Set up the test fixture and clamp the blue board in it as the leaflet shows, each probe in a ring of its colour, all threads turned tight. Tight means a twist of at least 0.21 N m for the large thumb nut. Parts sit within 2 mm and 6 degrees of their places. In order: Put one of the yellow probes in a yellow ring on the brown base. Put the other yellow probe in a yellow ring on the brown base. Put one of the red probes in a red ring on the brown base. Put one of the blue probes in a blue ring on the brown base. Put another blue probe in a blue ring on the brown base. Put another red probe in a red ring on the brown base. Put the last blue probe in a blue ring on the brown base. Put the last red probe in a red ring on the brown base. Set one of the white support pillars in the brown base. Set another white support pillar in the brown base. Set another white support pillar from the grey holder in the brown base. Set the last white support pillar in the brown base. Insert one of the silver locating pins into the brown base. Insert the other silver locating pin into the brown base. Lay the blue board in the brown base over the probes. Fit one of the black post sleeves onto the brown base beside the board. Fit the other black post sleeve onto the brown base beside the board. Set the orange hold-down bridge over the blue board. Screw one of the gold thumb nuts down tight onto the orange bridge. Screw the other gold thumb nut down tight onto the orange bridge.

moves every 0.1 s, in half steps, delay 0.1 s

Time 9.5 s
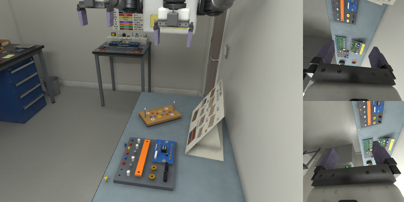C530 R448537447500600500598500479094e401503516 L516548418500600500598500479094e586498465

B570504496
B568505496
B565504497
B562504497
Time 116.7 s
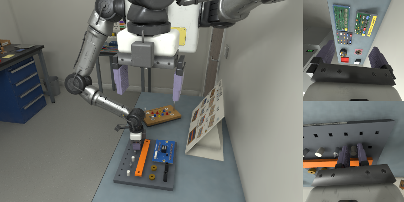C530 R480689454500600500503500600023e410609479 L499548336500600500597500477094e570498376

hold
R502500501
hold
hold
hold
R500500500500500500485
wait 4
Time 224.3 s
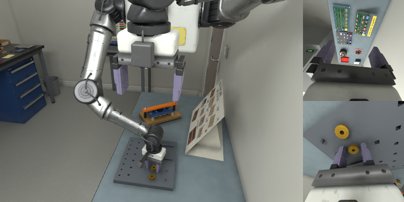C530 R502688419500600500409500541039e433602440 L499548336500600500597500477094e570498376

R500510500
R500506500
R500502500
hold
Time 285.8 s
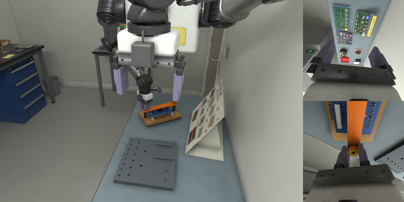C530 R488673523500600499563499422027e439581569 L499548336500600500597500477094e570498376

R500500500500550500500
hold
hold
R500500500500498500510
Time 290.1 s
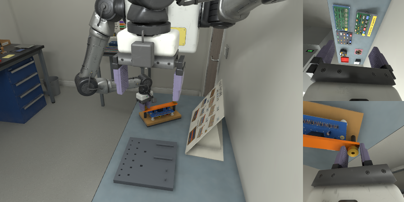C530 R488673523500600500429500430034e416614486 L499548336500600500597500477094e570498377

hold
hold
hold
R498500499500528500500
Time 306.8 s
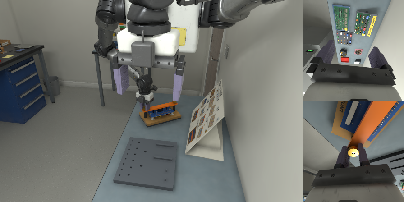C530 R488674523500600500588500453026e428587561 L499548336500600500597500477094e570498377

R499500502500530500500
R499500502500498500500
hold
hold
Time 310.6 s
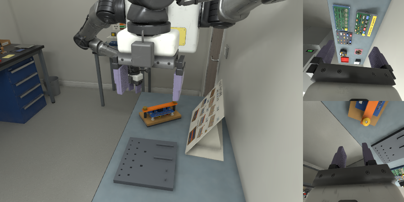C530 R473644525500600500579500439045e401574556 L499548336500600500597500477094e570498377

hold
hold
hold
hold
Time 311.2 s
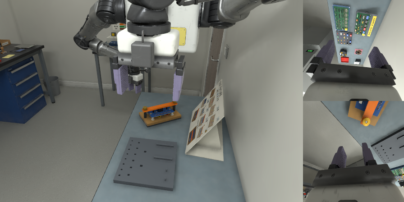C530 R473644525500600500579500439045e401574556 L499548336500600500597500477094e570498377

done
